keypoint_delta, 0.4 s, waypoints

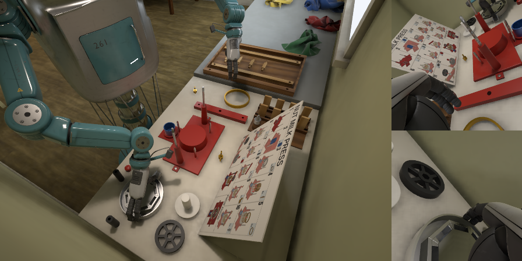R -214 689 264, -1 100 -3, -27 -3 -96, 96, tips 14 -30 112, 21 122 113, 4 124 113. L 118 551 766, 0 100 0, -4 0 100, 61, tips 15 -9 125, 21 -84 125, 4 -84 125. Base. Camera 1482, -5 78 63, 100 6 0

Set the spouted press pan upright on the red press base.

R500499500499501500500500500t499514508i500488506m500490504 L500500500499500504499500495t500500500i500500500m500500500 B500500500
